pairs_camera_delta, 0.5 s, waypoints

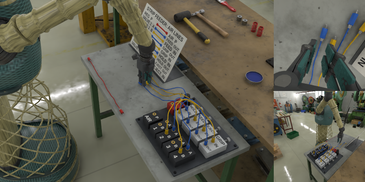R 44 -58 1886, -2 72 69, 81 -40 44, 23. Base. Camera 2052, 0 -73 -69

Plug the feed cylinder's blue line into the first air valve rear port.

position x=-8 y=+20 z=+36 | base forward=+0 left=+0 turn_left=+0.0
